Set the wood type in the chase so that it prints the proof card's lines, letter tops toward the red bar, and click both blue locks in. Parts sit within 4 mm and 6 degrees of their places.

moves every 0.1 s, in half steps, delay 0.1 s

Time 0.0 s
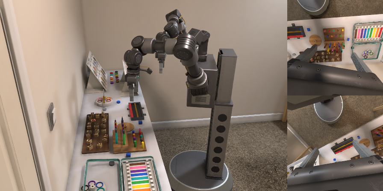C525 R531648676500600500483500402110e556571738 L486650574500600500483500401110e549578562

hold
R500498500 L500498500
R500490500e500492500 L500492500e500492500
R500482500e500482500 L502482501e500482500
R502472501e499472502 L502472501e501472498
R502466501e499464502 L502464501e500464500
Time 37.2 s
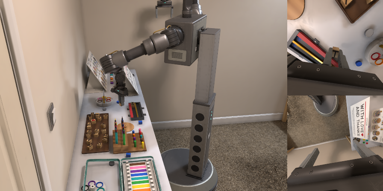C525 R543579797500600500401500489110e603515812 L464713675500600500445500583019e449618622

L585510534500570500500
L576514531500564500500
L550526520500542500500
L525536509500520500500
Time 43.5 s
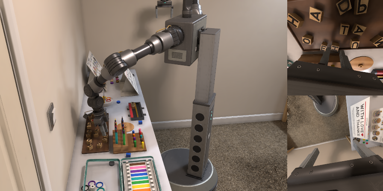C525 R543579798500600500401500489110e604515812 L440720588520598496519500598031e463605575

L500522500
L500518500
L500512500
L500506500500500500469
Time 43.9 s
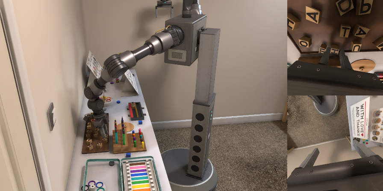C525 R542579798500600500401500489110e604515812 L440723588520598496519500598031e463607577

hold
hold
hold
L500496500
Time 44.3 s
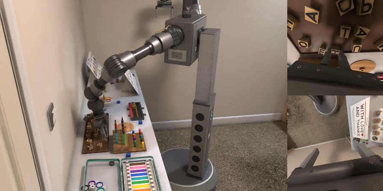C525 R543579798500600500401500489110e604515812 L440724588520598496519500598024e462607577

L500474500
L500452506500502500500
L503446535500512500500
L505452570501524498500
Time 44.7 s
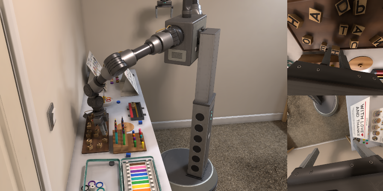C525 R542579797500600500401500489110e603515812 L440716590520598496522500597024e463602574

L504468603499534497500e465484545
L509484620498540499500
L520494624500544500500
L532496613501542498500
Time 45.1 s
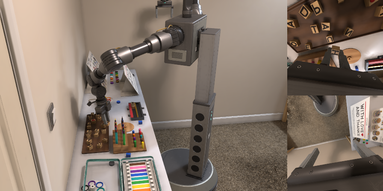C525 R542579798500600500401500489110e604515812 L442711613518598490548500588024e456601585

L541498606501542498500
L548500600500540500500
L553502597500540500500e473512577
L554502593500538500500e475512582
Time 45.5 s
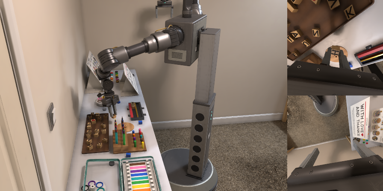C525 R543579797500600500401500489110e603515812 L452711635514598485572500569024e450604600

L555502590501538498500
L557504586501538498500
L556504581500536500500
L556502581500536500500
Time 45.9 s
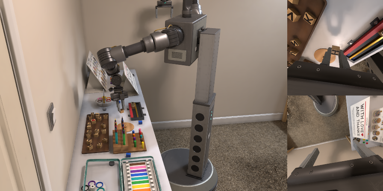C525 R542579798500600500401500489110e603515812 L464712653510598482588500547024e446608618

L556502581500536500500
L557504584500536500500
L557506584500536500500e511518612
L551508577500534500500
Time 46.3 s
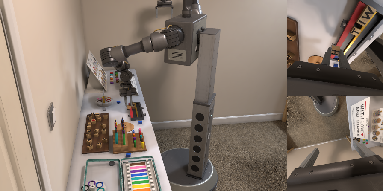C525 R542579798500600500401500489110e603515812 L475713670505598479597500523024e447613640

L534522552500522500500
L517534525500510500500
L506528506
hold
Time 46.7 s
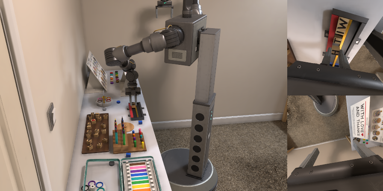C525 R543579798500600500401500489110e604515812 L480718678503598479599500512024e451617650

hold
L500500500
hold
hold
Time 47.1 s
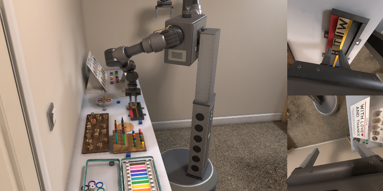C525 R543579798500600500401500489110e604515812 L480718678502598479599500512024e451617650

hold
hold
L500502500
L500506500
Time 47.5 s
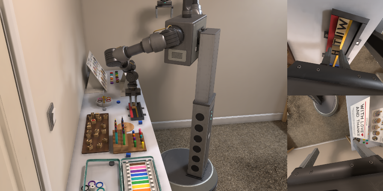C525 R542579797500600500401500489110e604515812 L480718677503598479599500512024e451617650

L501510503
L500510500
L500510500
L500512500
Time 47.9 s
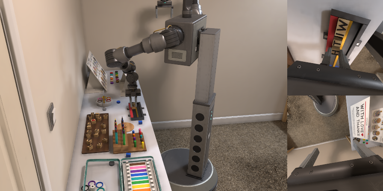C525 R543579798500600500401500489110e604515812 L480720678503598479599500512024e452619650

L499510504
L499506508
L500502513
L500502513
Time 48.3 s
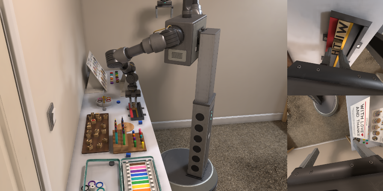C525 R543579798500600500401500489110e604515812 L480722679503598479599500512024e452620652

L498502512
L499504510
L499504510
L499502508
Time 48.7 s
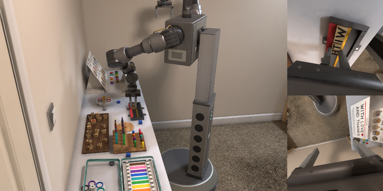C525 R543579798500600500401500489110e604515812 L480723681503598479599500512024e453620654

hold
hold
hold
L500500500502500501510
L500500500502500501504
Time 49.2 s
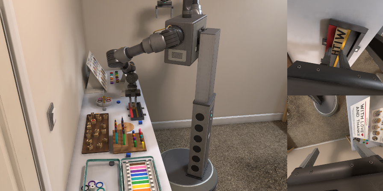C525 R543579798500600500401500489110e604515812 L480723682503598479599500512024e453620654

L500500500500500500500
L500494500
L499486497500498500500
L496470494500490500500
